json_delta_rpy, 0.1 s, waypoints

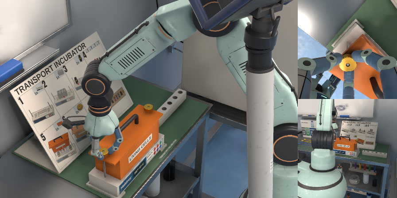R 382 250 940, 0 0 -100, 39 -92 0, 21, tips 0 -17 146, 18 6 146, -14 12 146. Base. Camera -389 910 1884, 54 -59 -60, -74 -67 0

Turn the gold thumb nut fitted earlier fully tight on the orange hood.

{"arm": {"position": {"x": -0.3, "y": -1.0, "z": 1.6}, "rotation": {"roll": 0.0, "pitch": 0.0, "yaw": -5.2}, "grip": 0.05, "thumb": {"thumb_x": 1.0, "thumb_y": 20.1, "thumb_z": -11.0}, "index": {"index_x": -32.8, "index_y": -2.5, "index_z": -19.1}, "middle": {"middle_x": 21.3, "middle_y": -24.5, "middle_z": -19.0}}, "base": {"forward": -0.2, "left": 0.1, "turn_left": 0.0}}
